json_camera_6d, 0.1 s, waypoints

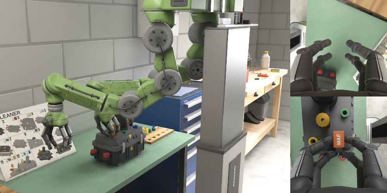R -164 173 1589, 24 81 54, 82 13 -56, 20, tips 19 -17 147, 18 19 146, -18 10 144, -18 -10 144. L -353 200 1346, 0 97 23, -96 -7 28, 32, tips 18 24 146, 18 -24 147, -18 -24 147, -18 24 147. Base. Camera 1480, 1 -97 -23
{"right": {"position": [-0.164, 0.173, 1.589], "rotation": [0.527, -0.574, 0.627, 0.816, 0.134, -0.563], "gripper": 0.020, "thumb": [0.019, -0.017, 0.147], "index": [0.018, 0.019, 0.146], "middle": [-0.018, 0.010, 0.144], "ring": [-0.018, -0.010, 0.144]}, "left": {"position": [-0.353, 0.200, 1.346], "rotation": [-0.287, 0.221, -0.932, -0.958, -0.068, 0.278], "gripper": 0.032, "thumb": [0.018, 0.024, 0.146], "index": [0.018, -0.024, 0.147], "middle": [-0.018, -0.024, 0.147], "ring": [-0.018, 0.024, 0.147]}, "base": [0.000, 0.000, 0.000]}

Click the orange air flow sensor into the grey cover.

{"right": {"position": [-0.165, 0.173, 1.588], "rotation": [0.528, -0.569, 0.631, 0.816, 0.135, -0.562], "gripper": 0.005, "thumb": [0.019, -0.013, 0.145], "index": [0.018, 0.013, 0.145], "middle": [-0.018, 0.013, 0.145], "ring": [-0.018, -0.013, 0.145]}, "left": {"position": [-0.354, 0.200, 1.346], "rotation": [-0.282, 0.216, -0.935, -0.959, -0.060, 0.276], "gripper": 0.032, "thumb": [0.018, 0.024, 0.146], "index": [0.018, -0.025, 0.147], "middle": [-0.018, -0.025, 0.147], "ring": [-0.018, 0.025, 0.146]}, "base": [0.000, 0.000, 0.000]}
